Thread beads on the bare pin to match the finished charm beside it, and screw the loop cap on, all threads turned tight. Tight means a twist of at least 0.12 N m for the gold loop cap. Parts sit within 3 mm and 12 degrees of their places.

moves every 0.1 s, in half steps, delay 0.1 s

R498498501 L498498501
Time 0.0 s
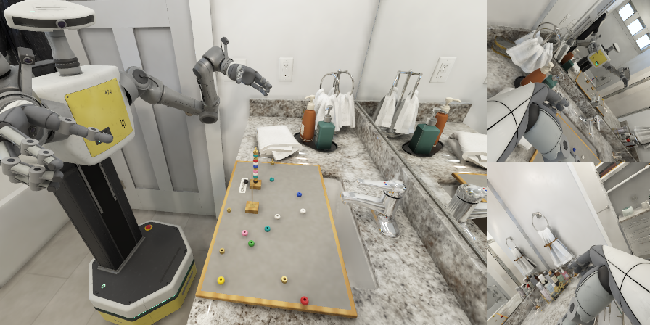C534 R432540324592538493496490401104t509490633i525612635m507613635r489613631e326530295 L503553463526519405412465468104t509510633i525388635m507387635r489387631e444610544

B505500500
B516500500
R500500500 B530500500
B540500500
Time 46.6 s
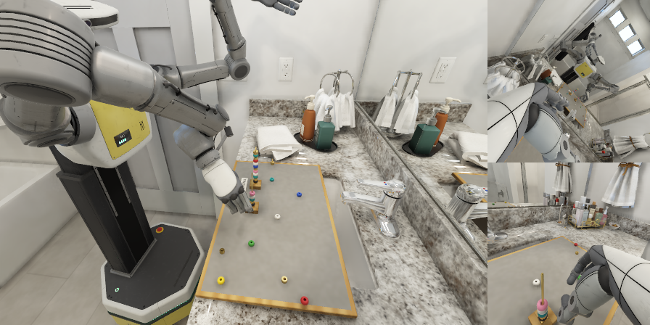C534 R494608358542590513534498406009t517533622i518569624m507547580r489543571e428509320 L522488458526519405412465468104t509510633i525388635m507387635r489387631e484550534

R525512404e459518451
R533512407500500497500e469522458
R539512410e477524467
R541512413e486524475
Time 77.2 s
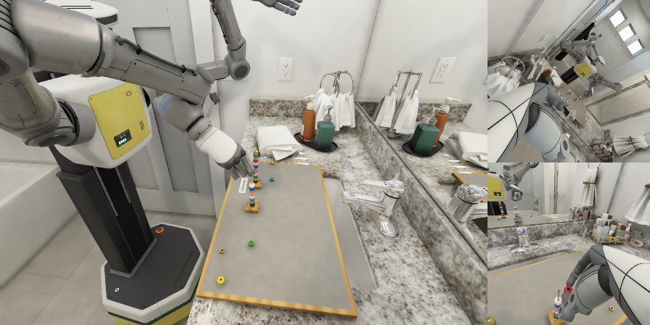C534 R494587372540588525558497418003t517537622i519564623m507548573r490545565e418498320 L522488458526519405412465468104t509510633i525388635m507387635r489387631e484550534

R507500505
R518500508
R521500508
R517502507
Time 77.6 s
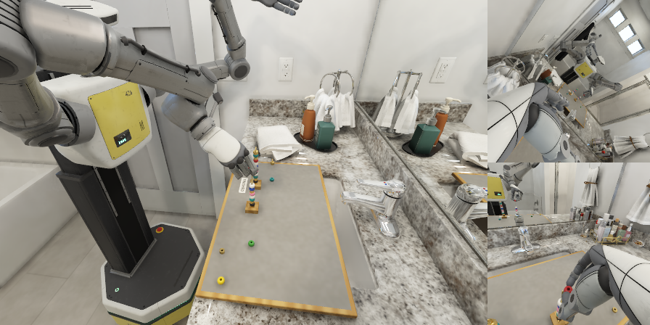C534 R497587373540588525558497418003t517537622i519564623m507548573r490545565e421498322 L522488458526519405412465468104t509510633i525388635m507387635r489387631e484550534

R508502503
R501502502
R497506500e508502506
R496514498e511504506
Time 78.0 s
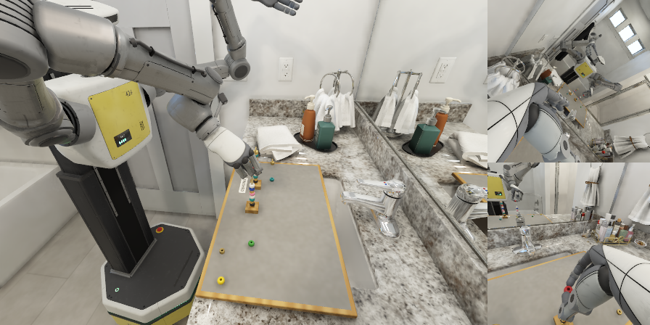C534 R498588374540588525558497418003t517537622i519564623m507548573r490545565e422499323 L522488458526519405412465468104t509510633i525388635m507387635r489387631e484550534

R497524500
R497534500
R499536498
R499532498t500502499i500498499
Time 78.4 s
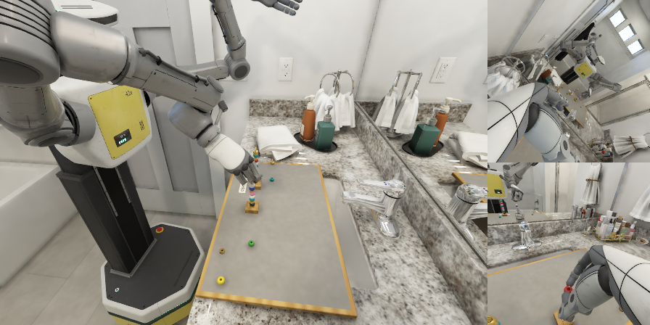C534 R498594374540588525558497418003t517537622i519564623m507548573r490545565e426502323 L522488458526519405412465468104t509510633i525388635m507387635r489387631e484550534

R496520498t500501500i500499500
R496508498t500499500i500501500
hold
Rt500499500i500501500
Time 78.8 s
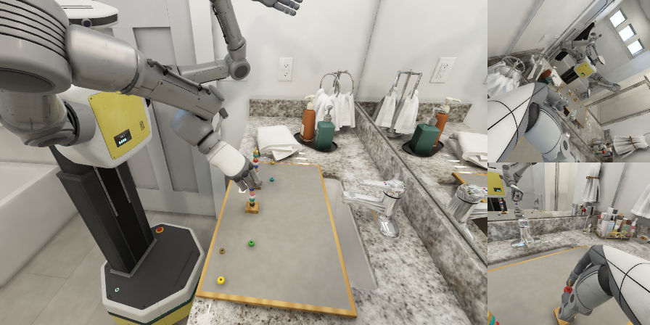C534 R498597374540588525558497418005t517535622i518565624m507548573r490545565e427503323 L522488458526519405412465468104t509510633i525388635m507387635r489387631e484550534

Rt500499500i500501500
Rt500497500i500502500
R495498497i500503500m500500503r500499503
R480496486m500499505r500499505
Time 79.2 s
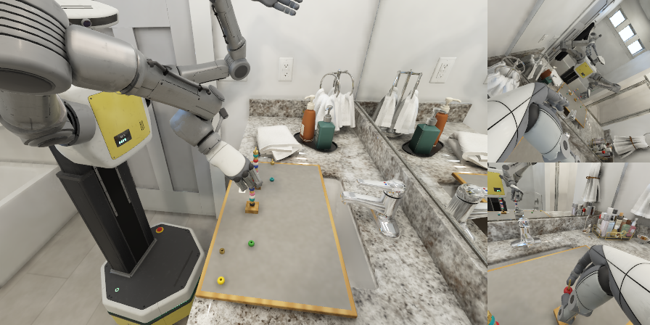C534 R498597374540588525558497418008t517533622i518568624m507547574r490544566e427503323 L522488458526519405412465468104t509510633i525388635m507387635r489387631e484550534

R464494471m500500505r500499505
R449498451500504500500m500500504
R441508435498508501500e453502459
R443524425498512504500r500500501e456508459
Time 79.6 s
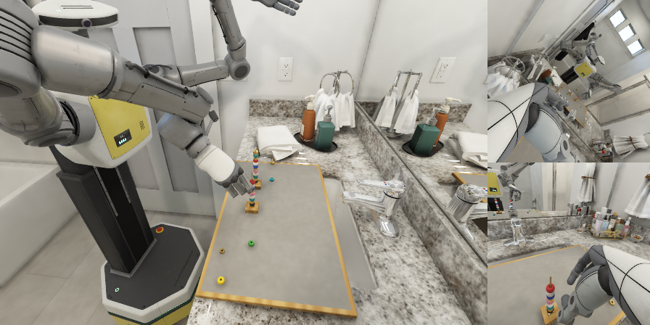C534 R489598365540588524555497417010t517532622i518569624m507547580r490543570e418503316 L522488458526519405412465468104t509510633i525388635m507387635r489387631e484550534

R451536423498512504500e462520459
R458544425498512504500e467528460
R460548426498512504500e471532461
R458550431498510504500e473532466
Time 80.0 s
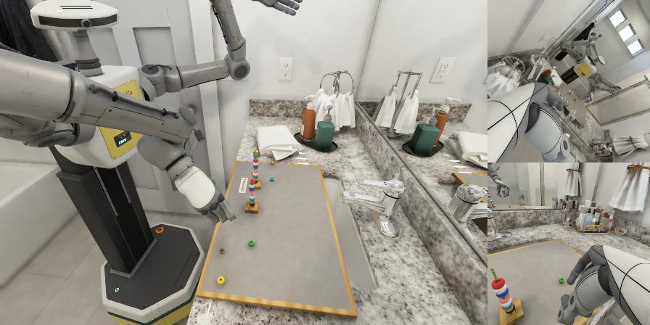C534 R480606349540590520548498412010t517532622i518569624m507547580r490543571e410508307 L522488458526519405412465468104t509510633i525388635m507387635r489387631e484550534

R460550436497508503500
R472540453498506501500
R482530470498504501500
R491516487
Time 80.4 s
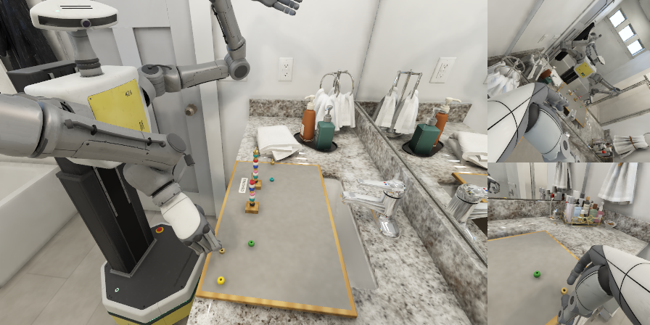C534 R474615338539590517545498411010t517532622i518569624m507547580r490543571e405513301 L522488458526519405412465468104t509510633i525388635m507387635r489387631e484550534

hold
hold
hold
R510502499
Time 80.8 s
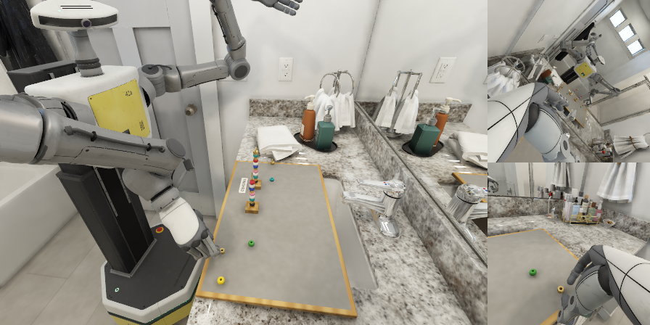C534 R473616338539591517544498410010t517532622i518569624m507547580r490543571e405514301 L522488458526519405412465468104t509510633i525388635m507387635r489387631e484550534

R520506498
R521512497
R517514498
R509516498
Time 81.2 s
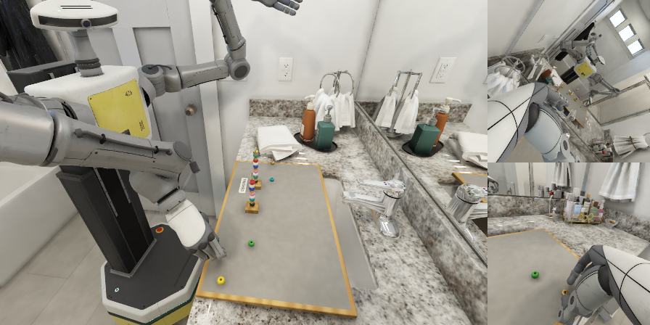C534 R478619337539591517544498410010t517532622i518569624m507547580r490543571e409516302 L522488458526519405412465468104t509510633i525388635m507387635r489387631e484550534

R502514499t500502500i500498500
R497512500t501505500i500495500
R498508501i500495500
Rt501505500i501495500
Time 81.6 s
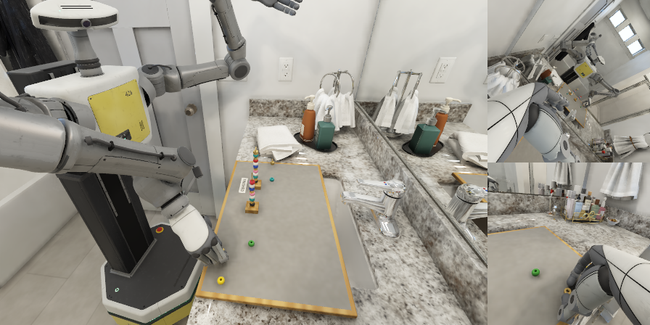C534 R478622337539591517544498410004t517536622i518565624m507547580r490543571e411518302 L522488458526519405412465468104t509510633i525388635m507387635r489387631e484550534

Rt501505500i501495500
Rt501505500i501495500
Rt500501500i500498499
Rt500503498i500497497m500500498r500501498
Rt500503498m500500496r500500497
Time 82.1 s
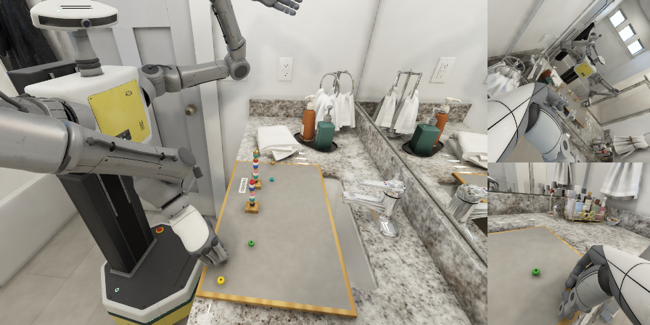C534 R478621337539591517544497410000t518539623i519562624m507547580r490543571e411518302 L522488458526519405412465468104t509510633i525388635m507387635r489387631e484550534

R498498501t500505499i500495499r500500497
R498484504m500500497r500500497
R501466510i501495499m500500497r500500497e498478510
R507444526500496500500i501496498r500501497e496462517
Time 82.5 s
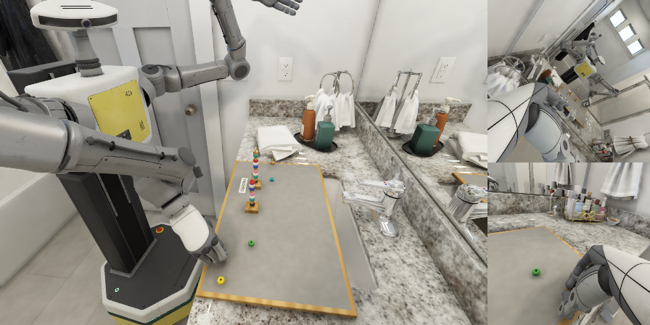C534 R478620337539591517544497410000t518540623i519561625m507547575r490544567e410515303 L522488458526519405412465468104t509510633i525388635m507387635r489387631e484550534

R514426543500492500500t500504498
R521420561500490500500t500504498
R529422573500488500500t500504498
R533430580500488500500r500500501e528458547
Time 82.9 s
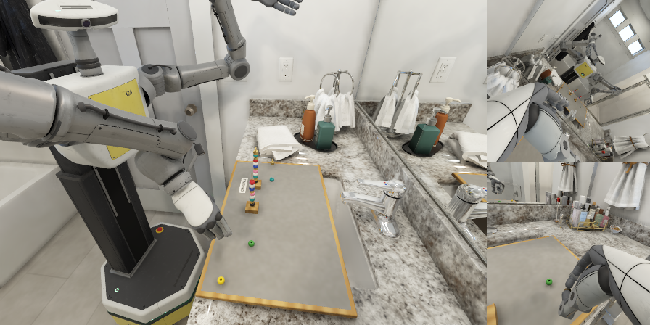C534 R482605347538591519549497413000t518540623i519561624m507547573r490545565e410506308 L522488458526519405412465468104t509510633i525388635m507387635r489387631e484550534

R533432583500488500500e532458552
R533434583500490500500e532462552
R530438577500492500500e528468547
R527450561t500505499r500500499e524478540
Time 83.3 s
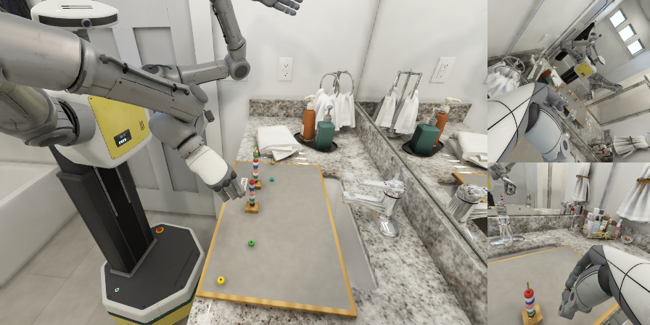C534 R490591365536591521555497417000t518539623i519561624m507547573r490545565e416497319 L522488458526519405412465468104t509510633i525388635m507387635r489387631e484550534

R520466541502498499500t500505498m500500499e518486530
R510484521502498499500t500505498i500495498
Rt500504498i500496498
R497498500t500504499
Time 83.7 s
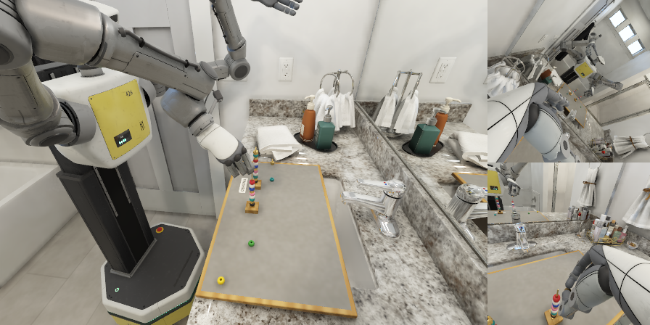C534 R494586372536591522557497418000t518540623i519561624m507547573r490545565e419495323 L522488459526519405412465468104t509510633i525388635m507387635r489387631e484550534

Rt500504499i501496498
R499498498t500504499m499500501
R508500503t500504498r500500501
R517500507
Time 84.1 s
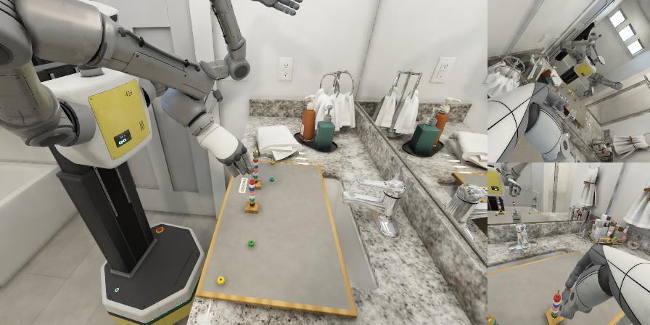C534 R494585372536591522557497418000t518540623i519561624m507547573r490545565e419495323 L522488458526519405412465468104t509510633i525388635m507387635r489387631e484550534

R519502507
R515502505
R507504502
R500504500
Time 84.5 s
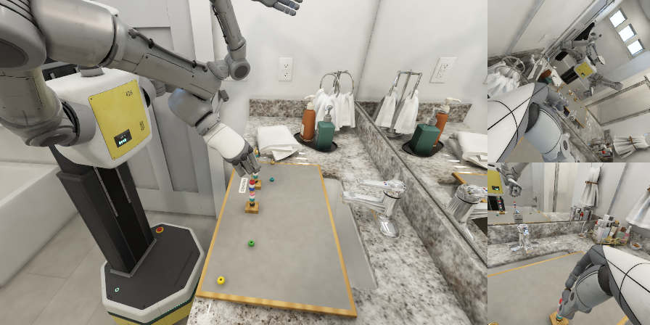C534 R498586374536591522557497418000t518540622i519561624m506547573r490545565e422496325 L522488458526519405412465468104t509510633i525388635m507387635r489387631e484550534

R497508500
R497512500
R497518500
R497522500
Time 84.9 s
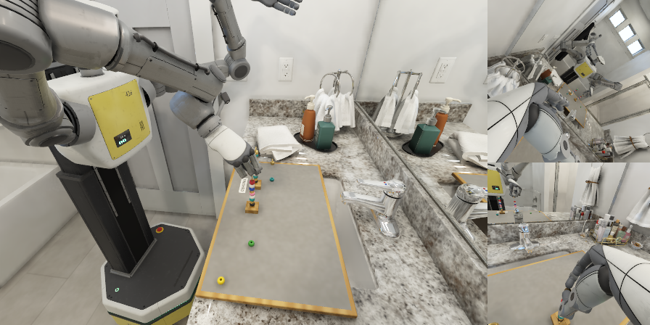C534 R498588374536591522557497418000t518540622i519561624m506547573r490545565e423498325 L522488458526519405412465468104t509510633i525388635m507387635r489387631e484550534

R497524500
R499520498t500503499i500497498
R499512498t500501500i500499500
R496506498t500499500i500501500
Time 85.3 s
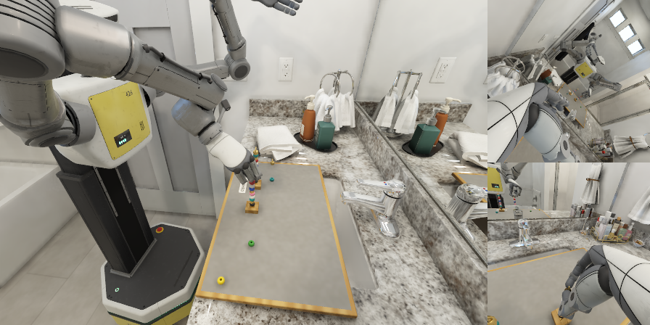C534 R498593374536591522557497418000t518539622i519561624m506547573r490545565e426500325 L522488458526519405412465468104t509510633i525388635m507387635r489387631e484550534

hold
Rt500498500i500501500
Rt499496500i499504500m500500502r500499503
Rt499494500i499507500r500499504
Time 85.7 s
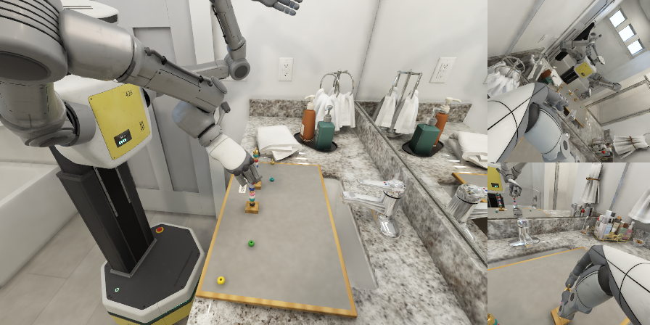C534 R498594374536591522557497418001t518538623i519563624m506547574r490545566e426500325 L522488458526519405412465468104t509510633i525388635m507387635r489387631e484550534

Rm500501504r500499504
Rm500500502r500500503
Rm500500502
R500492500498500501500i500500499m500500502
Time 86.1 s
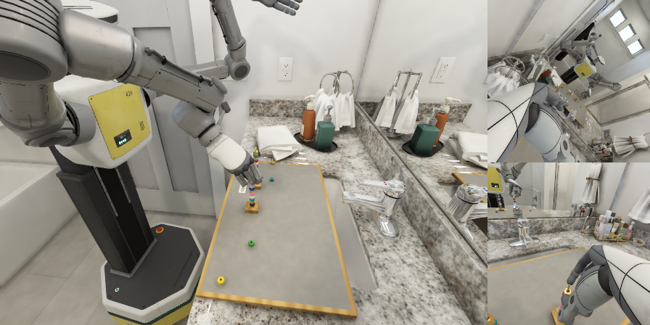C534 R498594374536591522557497418009t517533622i518569624m507547577r490543571e426500325 L522488458526519405412465468104t509510633i525388635m507387635r489387631e484550534

R504484505498500504500m500500502
R520478514495500507500m500500502
R545476533492502512500e536490553
R569482551489502515500m500500501
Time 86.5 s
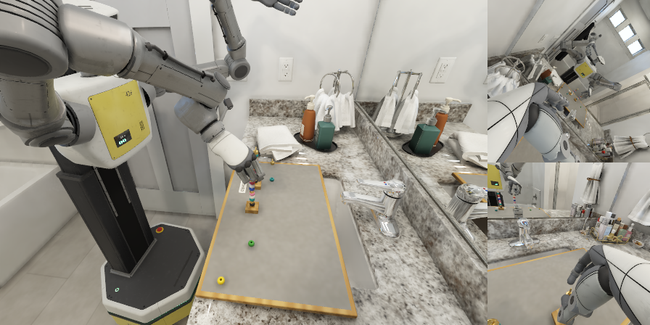C534 R501591376533592520557497418010t517533623i518569624m507547579r490544571e429498331 L522488458526519405412465468104t509510633i525388635m507387635r489387631e484550534

R581494565488502516500
R579514569488502516500
R569532570489502515500
R549548568489502515500
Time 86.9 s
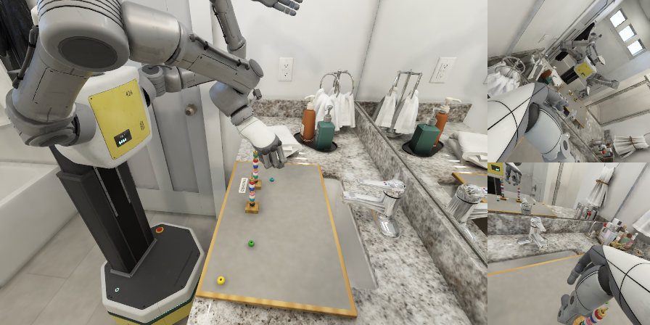C534 R517592389521597511556497417010t517533623i518569624m507547580r490544571e444503349 L523488459526519406412465468104t509510633i525388635m507387635r489387631e484550534

R528560566489500515500
R503570561489500515500
R479576555489502515500
R466568543491502514500
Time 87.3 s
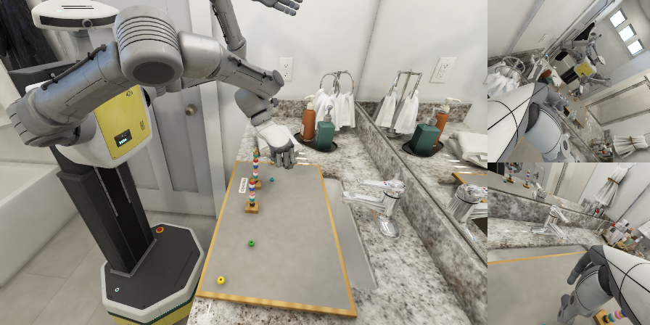C534 R522605402508600503555497417010t517533623i518569624m507547580r490544571e454515366 L522488459526519405412465468104t509510633i525388635m507387635r489387631e484550534

R467554529494502511500
R476534515495500507500e512522529
hold
hold
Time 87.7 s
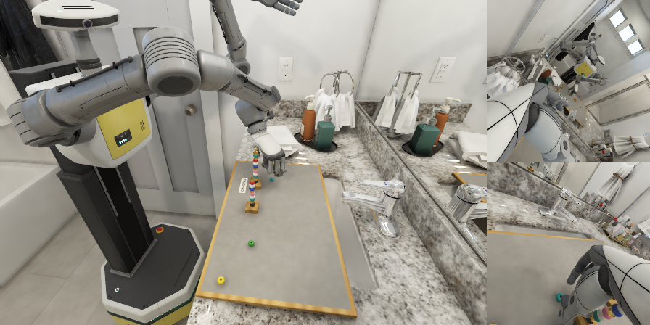C534 R516615408501600498555497416010t517533623i518569624m507547580r490544571e457519372 L522488458526519405412465468104t509510633i525388635m507387635r489387631e484550534

hold
R496498498
hold
R497504497
R497508497
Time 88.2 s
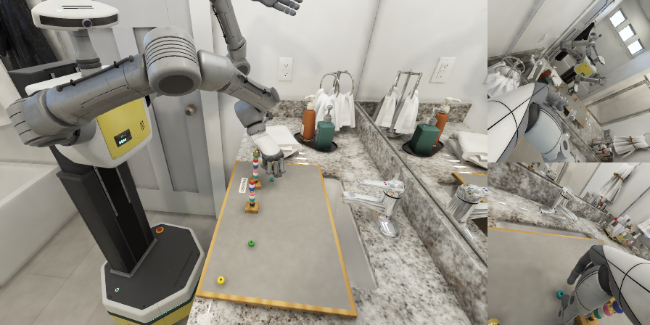C534 R516616408501600498555497416010t517533623i518569624m507547580r490544571e457519372 L522488459526519405412465468104t509510633i525388635m507387635r489387631e484550534

R497514497
R497518497
R497522497
R496522498t501502500i500499500
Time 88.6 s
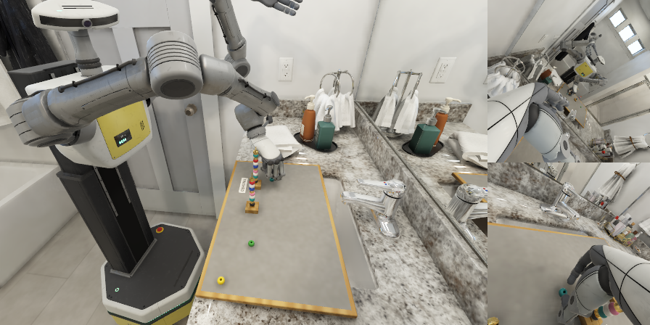C534 R516620407501600498555497416010t517533623i518569624m507547580r490544571e458521372 L522488459526519405412465468104t509510633i525388635m507387635r489387631e484550534

R497518500t501506500i500495500
R497510500
R496504498t501505500i500495500
R496502498t500501499i500499499
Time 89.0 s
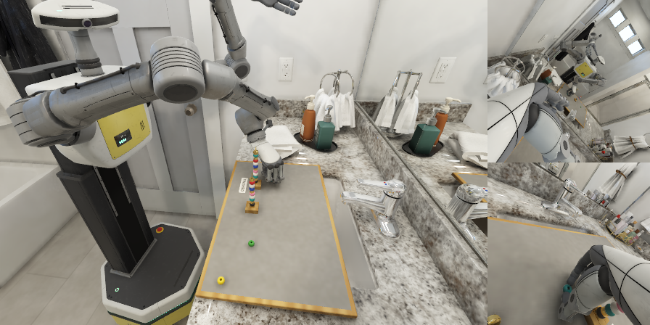C534 R516622407502600498555497416003t517537623i518567624m507547580r490544571e458523372 L522488459526519405412465468104t509510633i525388635m507387635r489387631e484550534

Rt500503498i501496498m500500499r500500499
Rt500504498m500500496r500500497
hold
Rm500500497r500500497
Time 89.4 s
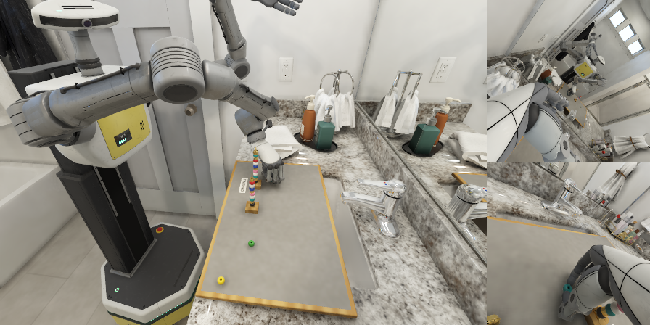C534 R516622407502600498555497416003t518538622i519566623m507547577r490544569e458523372 L522488458526519405412465468104t509510633i525388635m507387635r489387631e484550534

R497498500m500500497r500500497
R502486496m500500497r500500497
R509468492t500503500m500500497r500501497
R524446479t500502500i500497500
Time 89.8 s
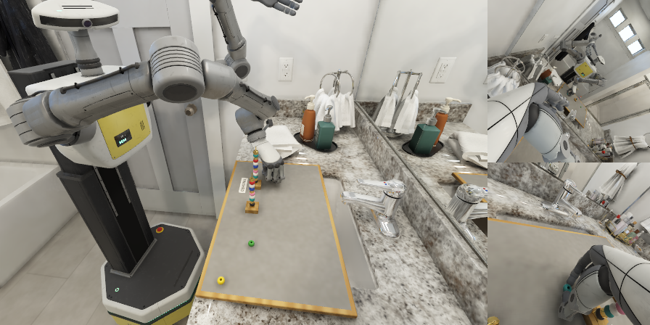C534 R517620407501600498555497416003t518538622i519566623m507547573r490544565e458522372 L522488459526519405412465468104t509510633i525388635m507387635r489387631e484550534

R533428465500496500500r500501500
R529416451502494499500m500500501
R517412443502494499500
R494414439500496500500
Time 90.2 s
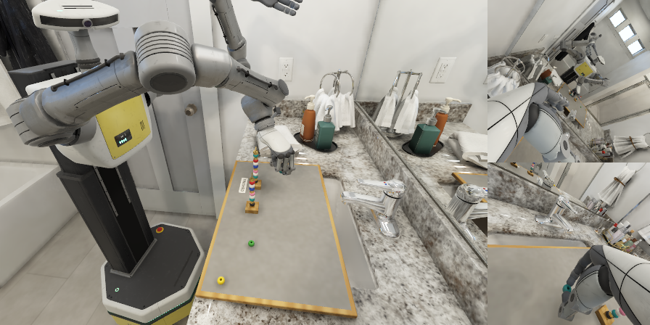C534 R523604398502600498558498418003t518538622i518566624m507547573r490545565e453514363 L522488458526519405412465468104t509510633i525388635m507387635r489387631e484550534

R472418437500496500500
R447428437500496500500
R430438439500494500500e442444434
R416454441t500503499i501496498
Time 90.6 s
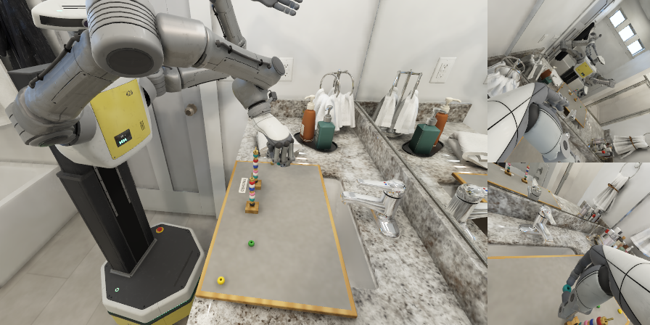C534 R514589385502600498560497420003t518538622i518566624m507547573r490545565e442501349 L522488459526519405412465468104t509510633i525388635m507387635r489387631e484550534

R410468443498496501500t500504499
R411484447500496503500i501495498
R419496456500496503500m500501499r500500499
R441506469500496503500t500504499
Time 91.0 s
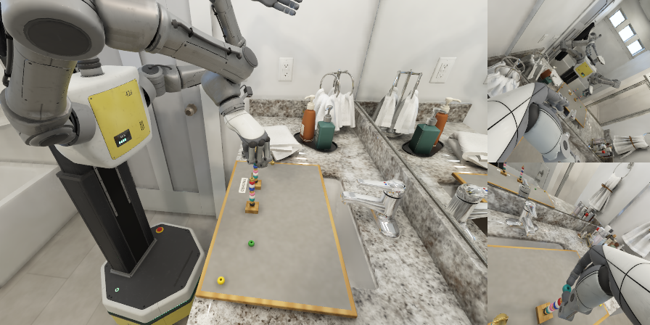C534 R496585375503600499563497422003t518538622i519565624m507547573r490545564e429494336 L522488458526519405412465468104t509510633i525388635m507387635r489387631e484550534

R464512483
R483510493t500504499i500497499
Rr500500501
Rt500503499m500499501
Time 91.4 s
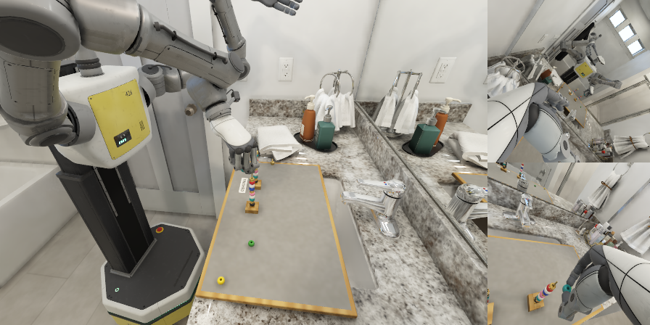C534 R492586373502600499564498423003t518538622i518565624m507548572r490545564e427494333 L522488458526519405412465468104t509510633i525388635m507387635r489387631e484550534

hold
R496498498
hold
hold
R497498497
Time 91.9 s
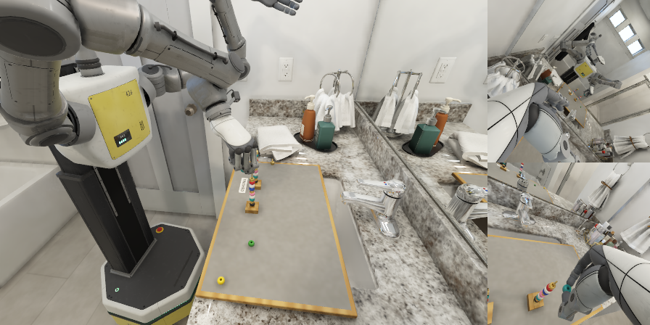C534 R492586373501600498564498423002t518538622i518565624m507547573r490545565e427494333 L522488458526519405412465468104t509510633i525388635m507387635r489387631e484550534

hold
hold
hold
R510500502
R521500503
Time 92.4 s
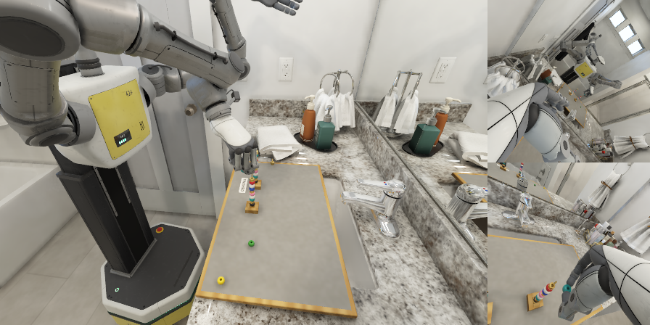C534 R492586372501600498564498423002t518538622i518565624m507547573r490545565e428494333 L522488458526519405412465468104t509510633i525388635m507387635r489387631e484550534

R524502503
R518502503
R510504502
R503504500
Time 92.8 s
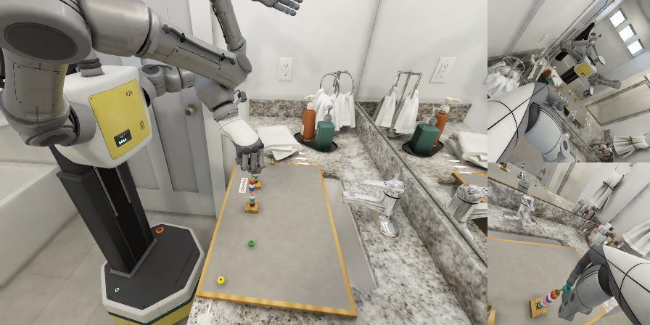C534 R497587373501600498564498423002t518538622i518565624m507547573r490545565e430496335 L522488458526519405412465468104t509510633i525388635m507387635r489387631e484550534

R499508498
R496512498
R496520498e511506506
R499524498i500498499
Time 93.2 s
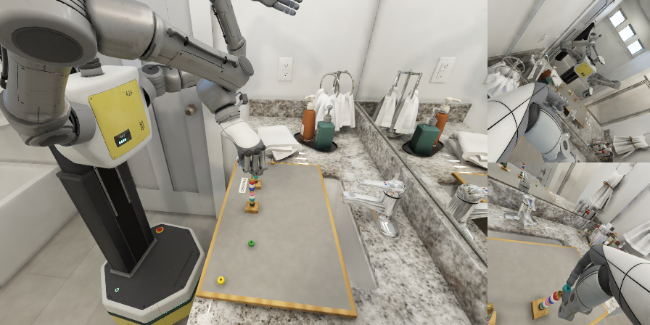C534 R497589373501600498564498423002t518538622i518565624m507547573r490545565e432497336 L522488458526519405412465468104t509510633i525388635m507387635r489387631e484550534

R497516500t500501500i500499500
R497508500t500499500i500501500
hold
Rt500499500
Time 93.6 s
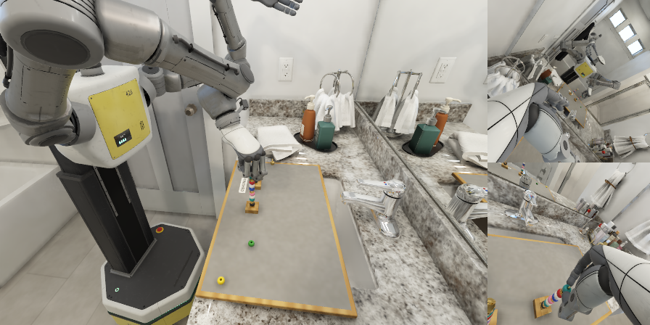C534 R497593373501600498564498423004t517537623i518567624m507547573r490545565e433498336 L522488458526519405412465468104t509510633i525388635m507387635r489387631e484550534

Rt500499500i500501500
Rt500497500i500503500
Rt500497500m500500501r500500501
Rt500497500i500501500m500500504r500499503
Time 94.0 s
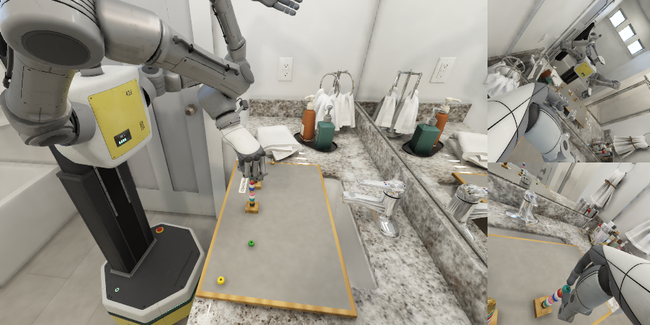C534 R497593373501600498564498423007t517535623i518569624m507547573r490545565e433498336 L522488458526519405412465468104t509510633i525388635m507387635r489387631e484550534

R500486506m500500505r500499505
R505468517499498498500m500500505
R513452539499490498500r500499503
R520444565500482500500
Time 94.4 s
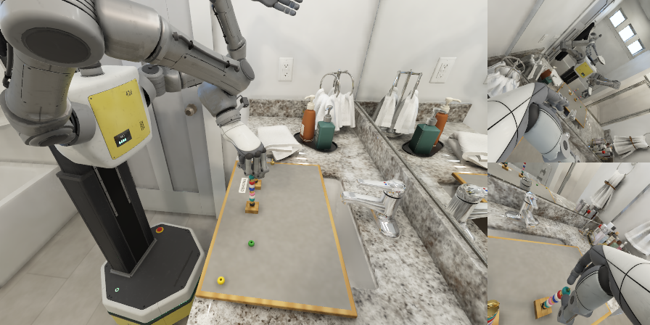C534 R498589376502600498565497424009t517533623i518569624m507547579r490544570e433496338 L522488458526519405412465468104t509510633i525388635m507387635r489387631e484550534

R525448587500476500500m500500501
R528464598500472500500
R526486600502472499500e530504559
R522510598502472499500
